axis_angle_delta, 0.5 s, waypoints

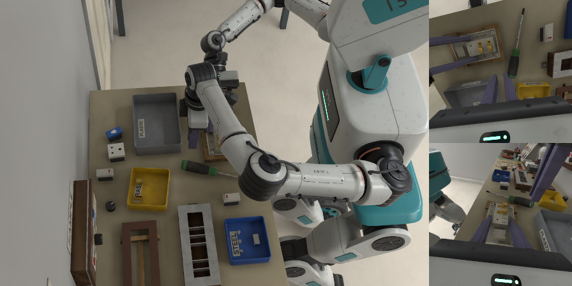R 405 -81 29, -9 85 -51, 99 11 0, 50. L 487 7 81, 6 0 -100, -6 100 -1, 18. Base. Camera 510 872 1243, -6 -59 -80, -100 2 5

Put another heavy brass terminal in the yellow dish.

right position: -0.1 -0.2 -0.9; rotation: -0.99 0.03 0.13 1.1
left position: -7.4 -5.0 -1.8; rotation: 0.07 0.77 0.63 4.0
base: 0.0 0.0 0.0
